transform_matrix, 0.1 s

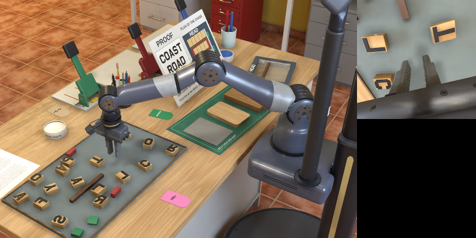R 554 427 71, 0 0 -100, 100 1 0, 24. Base. Camera -412 1471 1189, 45 -68 -57, -83 -55 0
matrix: -0.009 1.000 -0.004 0.554 1.000 0.009 -0.002 0.427 -0.002 -0.004 -1.000 0.071; gripper: 0.024
base: 0.000 0.000 0.000

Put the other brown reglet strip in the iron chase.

matrix: -0.002 1.000 0.002 0.556 1.000 0.002 0.002 0.435 0.002 0.002 -1.000 0.071
